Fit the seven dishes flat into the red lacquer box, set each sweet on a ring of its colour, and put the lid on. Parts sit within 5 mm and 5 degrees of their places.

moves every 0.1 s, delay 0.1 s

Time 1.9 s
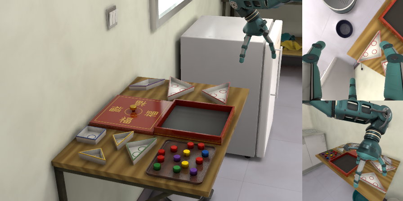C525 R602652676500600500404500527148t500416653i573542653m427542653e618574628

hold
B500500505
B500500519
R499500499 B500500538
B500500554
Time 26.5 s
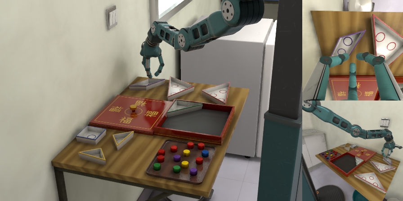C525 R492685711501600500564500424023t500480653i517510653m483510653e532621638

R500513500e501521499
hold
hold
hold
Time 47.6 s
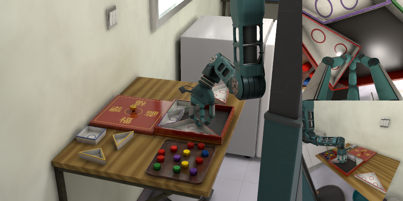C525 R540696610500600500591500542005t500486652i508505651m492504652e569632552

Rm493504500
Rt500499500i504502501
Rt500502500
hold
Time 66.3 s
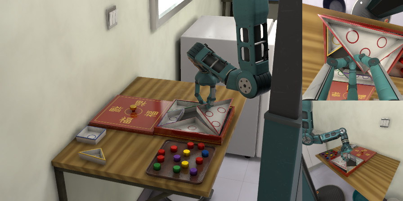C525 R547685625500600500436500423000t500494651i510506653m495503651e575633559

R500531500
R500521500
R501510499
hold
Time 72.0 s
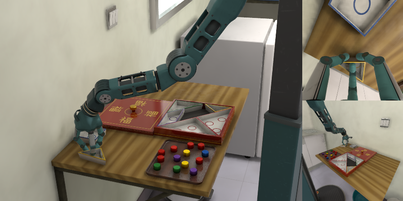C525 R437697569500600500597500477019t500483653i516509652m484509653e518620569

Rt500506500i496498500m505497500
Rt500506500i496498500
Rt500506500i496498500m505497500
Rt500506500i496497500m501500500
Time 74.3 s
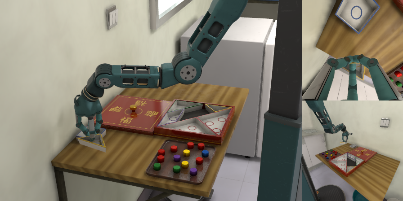C525 R440682570499600500596501473000t500495652i506503651m491505652e523623570

R553497534500523500500
R559500536500525500500
R559500537500525499500
R559500537500526499500
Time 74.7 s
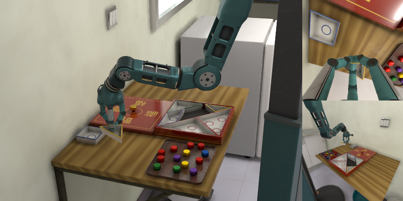C525 R460680583499600500584501446000t500495652i506503651m491505652e541631573

R558500537500526499500
R559501536501526499500
R559501536501526499500
R559500537501525499500
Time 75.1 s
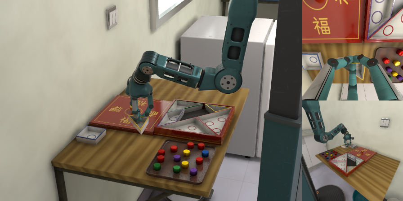C525 R484680598500600500559500419000t500495652i506503651m491505652e559634573

R558500537500525499500
R559501537500526500500
R558501536501526500500
R556501535501524499500
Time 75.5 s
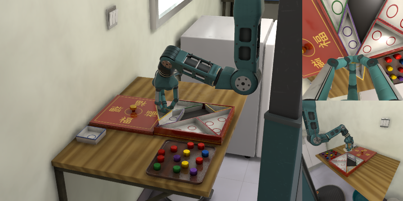C525 R508680613499600499526499403000t500495652i506503651m491505652e572634569

R552502533500522499500
R540506526500517499500
R526509517501512499500
R512508509
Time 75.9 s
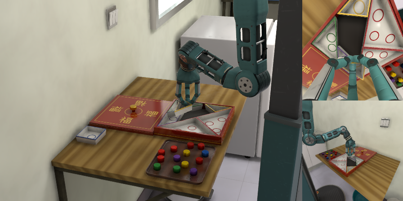C525 R529681626499600499496499400000t500495652i506503651m491505652e575633563

R504505504
hold
hold
hold
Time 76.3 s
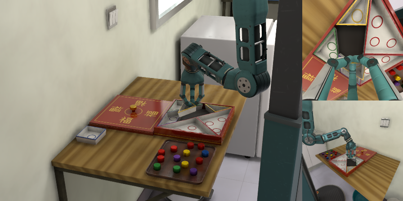C525 R532684628500600500491500400000t500495652i506503651m491505652e574633562

R499501501500501500500
R500504501500502500500
R500510501500502500500
R500516500
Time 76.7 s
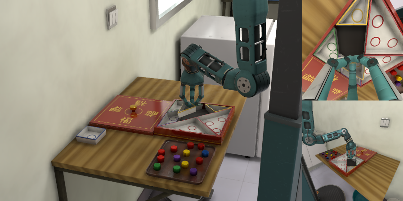C525 R532685629500600500489500401000t500495652i506503651m491505652e574633562

R500520500
R500521500
R500516499
R499510499
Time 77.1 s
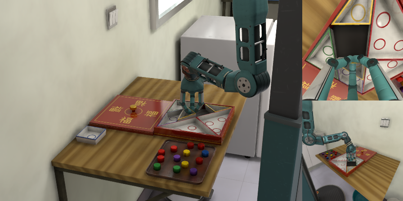C525 R532693629500600500488500401000t500495652i506503651m491505652e574633562

R499505498
R498503498
R499502498
R499501499
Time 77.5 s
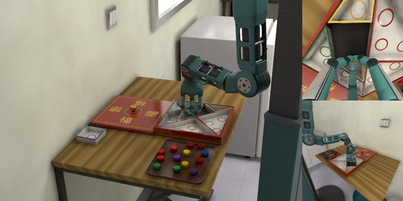C525 R532695628500600500488500401000t500495652i506503651m491505652e574633562

hold
hold
Rt500515491i482490487m519489487
R500501500t500499500i499500500m501500500
Ri501500500m499500500
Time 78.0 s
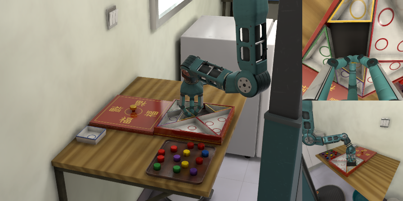C525 R532695628500600500488500401000t500494652i506503651m490506652e575633562

Rt500499500i501501500m499500500
Rt500499499i501501499m499500499
Rt500498499i502501499m499501499
Rt500491500i506503500m495503500
Rt500489500i507504501m494504500
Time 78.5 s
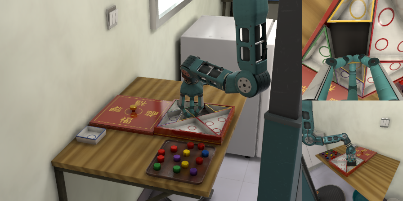C525 R532695628500600500488500401005t500491652i508505651m487507652e575633562

Rt500493501m495503500
Rm499500500
Rm502499500
Rt500501500
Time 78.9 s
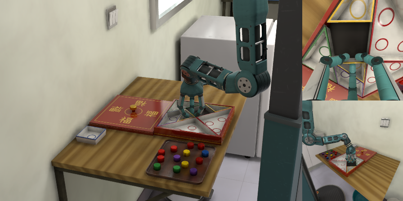C525 R532695628500600500488500401020t500482653i515509652m483510652e575633562

Rm502499500
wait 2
R500491500t500497500i502501500m498501500
R499481499
R494473498500499500500t500498500
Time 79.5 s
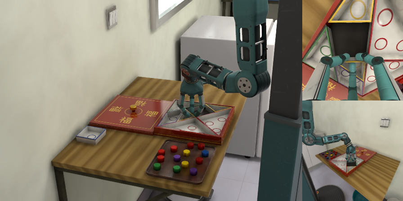C525 R532693628500600500488500401020t500481653i516509652m484509652e575633562

R486473497500497500500
R469481494500492500500
R453492490500488500500
R441499488499485500500
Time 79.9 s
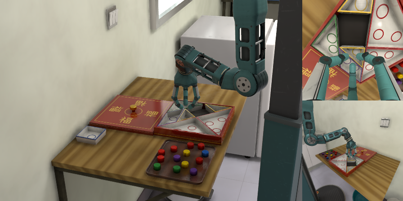C525 R523684626500600501496501400023t500480653i517510653m483510652e573634565

R435501486499484500500
R433500485499484500500
R433500485500484500500
R433500486500483501500
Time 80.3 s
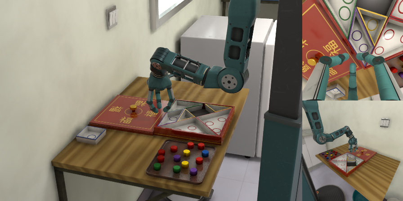C525 R496684620501600500518500402023t500480653i517510653m483510652e561634574

R433500486500483501500
R434499486499483501500
R434499486499483501500
R434500486500484501500
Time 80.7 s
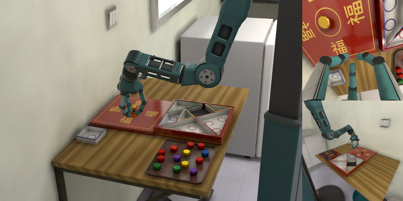C525 R469684614501600500542500409023t500480653i517510653m483510652e542631579

R436501486500485501500
R448505488500487501500
R462509492500490501500
R480515496
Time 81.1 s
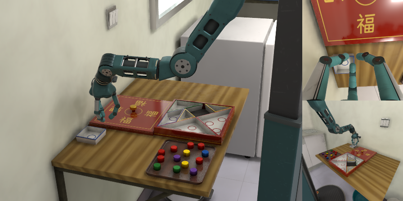C525 R445685608501600500559500419023t500480653i517510653m483510652e521622581

R492517499500498501500
R500514500
R500508501
hold
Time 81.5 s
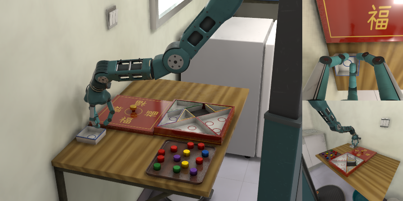C525 R441691607500600500562500421023t500480653i517510653m483510652e515618582

hold
hold
hold
R501505500
R501510501
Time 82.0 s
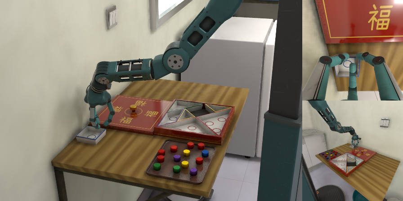C525 R441692608500600500562500421023t500480653i517510653m483510652e515618582

R500512501
R500510500
hold
R500502500
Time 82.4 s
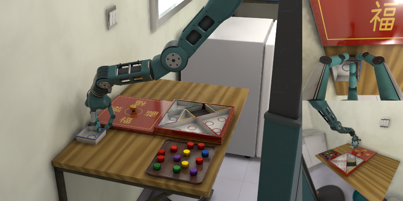C525 R442696608500600500562500421023t500480653i517510653m483510652e514617582

hold
hold
Rt500503500i497498500m502499500
Rt500505500i495497500m504498500
Rt500505500
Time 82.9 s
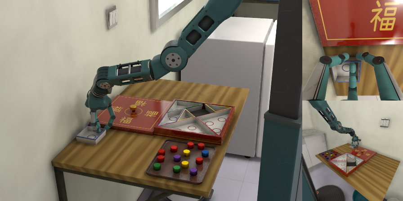C525 R442696608500600500562500421022t500481653i517510653m483510652e514616582

Rt500505500i495497500m504498500
Rt500505500i495497500m504498500
Rt500505500i495497500m504498500
Rt500505500i495497500m504498500
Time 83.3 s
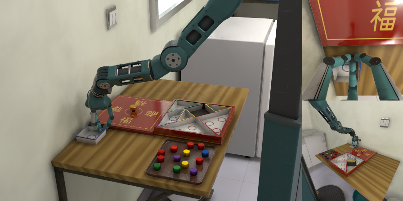C525 R442696608500600500562500421010t500487653i511506653m487507652e514616582

Rt500505500i495497500m501500500
Rt500506500
Rt500506496i491495494m509495495
R500500500t500516489i479488483m523487485
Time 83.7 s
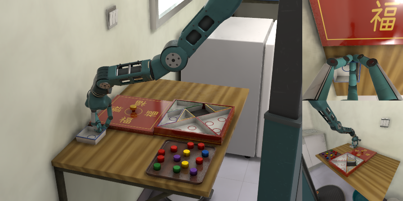C525 R442696608500600500562500421004t500492653i507504654m488507653e514616582

Rt500525481i468482470m533481472
Rt500527480i467481468m534480470
Rt500526481
hold
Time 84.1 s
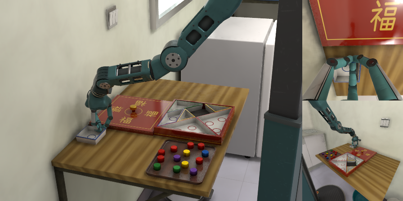C525 R442697608500600500562500421000t500494651i505503652m490505651e514616582

hold
R500490500
R500480500
R501467500
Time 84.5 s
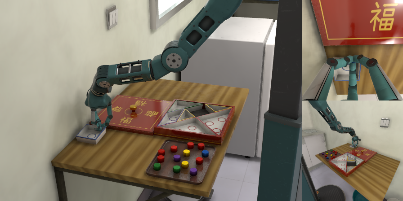C525 R442694608500600500562500421000t500494651i505503652m490505652e514617582

R505461501500501500500
R519467504499504500500
R535481508499507500500
R551493512500510500500
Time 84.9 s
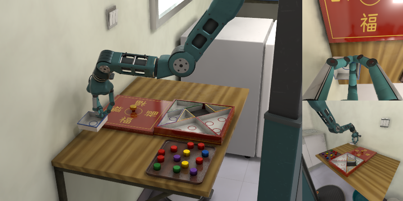C525 R447681609500600500559500419000t500494651i505503652m490505652e520621581

R562498515500512500500
R568500515500513499500
R568499515500514499500
R567499516500514500500
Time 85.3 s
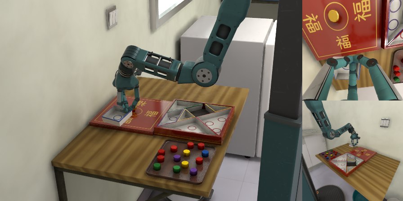C525 R472680615500600500544500410000t500494651i505503652m490505652e540630580

R567500516500514500500
R568500516500513499500
R568500516500513499500
R568500515500513500500
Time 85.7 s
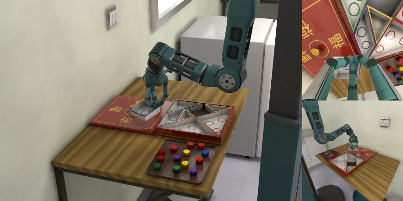C525 R500680622500600500526500404000t500494651i505503652m490505652e560634575

R567500515500514500500
R567500516501514499500
R567500516501513499500
R565501515500513499500
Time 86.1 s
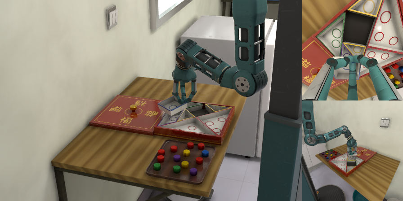C525 R528680628500600500507500400000t500494651i505503652m490505652e573634565

R561502514500512499500
R546505512501509499500
R530508508501506500500
R514508504
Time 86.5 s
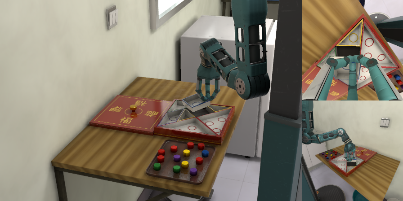C525 R550681633500600500492500400000t500494651i505503652m490505652e573632555

R505505502
hold
hold
hold
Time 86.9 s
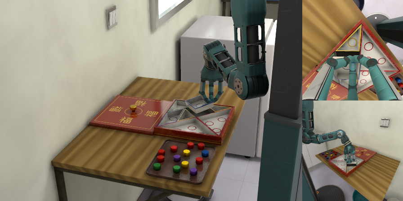C525 R552683634500600500490500400000t500494651i505503652m490505652e571632554

R500505501
R500511501
R500516500
R500516500
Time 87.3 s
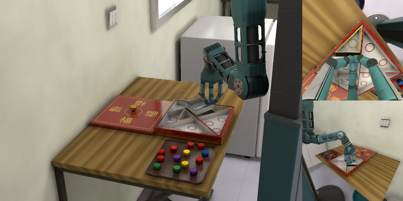C525 R552686634500600500491500400000t500494651i505503652m490505652e571632554

R501514500
R501510500
R500506500
R500504500
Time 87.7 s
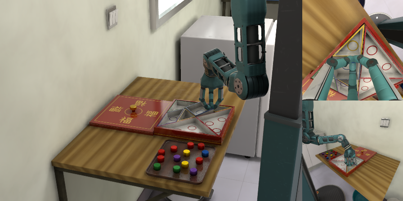C525 R552691634500600500491500400000t500494651i505503651m490505652e571632554

hold
hold
R500503500t500525482i468482470m533481471
Rt500517488i477486480m526485480
Rt500501497i494497494m509495494
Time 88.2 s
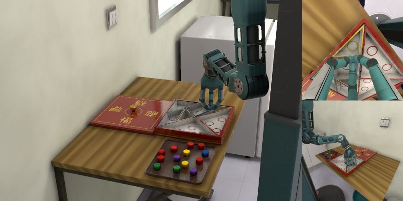C525 R552691634500600500491500400000t500494651i505503651m490506652e571632554

Rt500490501i508505500m496502500
Rt500489502i510506502m494503501
Rm494503501
Rt500491503i508505503
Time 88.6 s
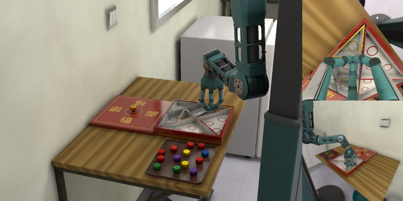C525 R552692634500600500491500400007t500490650i509505650m487507652e571632554

Rt500493503i508504503m499501500
Rt500493503i508504503
Rt500493503i507504503m501499500
Ri507504503
hold
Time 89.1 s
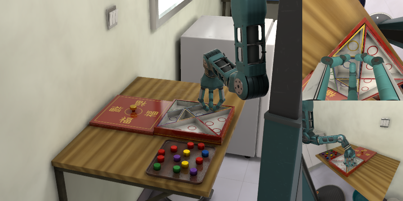C525 R552691634500600501491501400017t500484652i515508652m485509652e571632554

Rt500494503
R500502499t500490503i509505503m497502500
R499495499499499499500t500484502i514508502m493504500
R496488497t500483502i515508502
R482486491499495499500t500493500i507504500
R465489481499491498500t500503499i498499499
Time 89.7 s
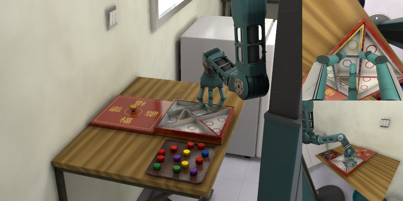C525 R551689634501600500491500400039t500470654i526515654m480511652e572632554

R451494468498486497500t500507498i494497498
R445498457497483496500
R447501447497482495500t500503499i497498499
R453501441497481495500
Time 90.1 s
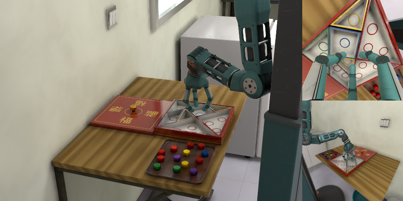C525 R534686622505600499509498400036t500473653i524514652m478513652e579632558

R463501434497481495500
R472500428498480495500
R485500425498479495500
R495501425498479495500
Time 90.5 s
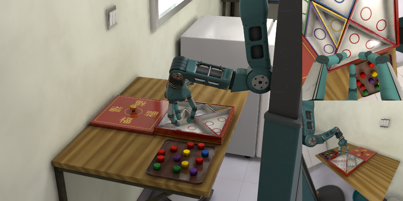C525 R518686595514599500535495407035t500474652i523513652m478513652e582633570

R505505432498481494500
R511509443498483495500
R511514462498488496500
R507518480499494498500
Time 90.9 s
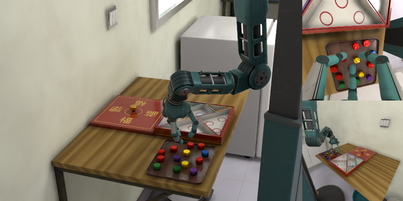C525 R519688568520598504559491420035t500474652i523513652m478513652e578633578

R504515492499498499500
hold
hold
hold
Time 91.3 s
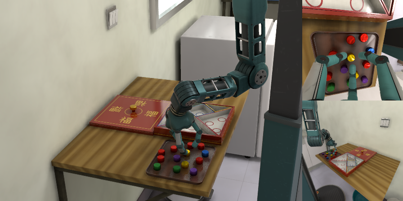C525 R522693563522597505563490423035t500474652i523513652m478513652e577633579

R499509500
R499516500
R499513500
hold
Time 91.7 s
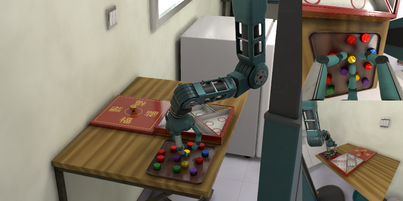C525 R521696563522597504563489423035t500474652i523513652m478513652e577633579

hold
hold
Rt500505500i496498500m504497500
hold
Rt500505500
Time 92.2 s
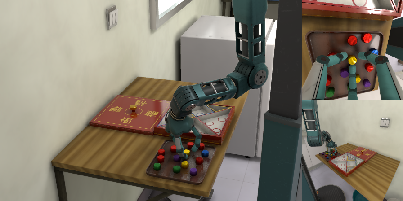C525 R521697563522597504563489423031t500477652i521512652m480512653e577633579

Rt500505500i496498500m504497500
Ri496498500
Rt500501500i499500500m501499500
Rt500503498i497498498m505497497
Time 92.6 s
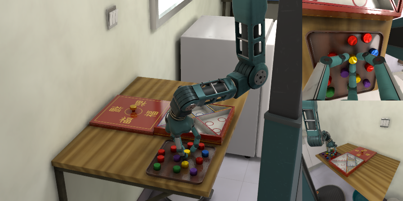C525 R521697563522597504563489423023t500481653i517510652m483510653e577633579

Rt500504498i496498498m506496497
R500495500
R500485500t500505498i495497498m506496497
R501476502500501500500
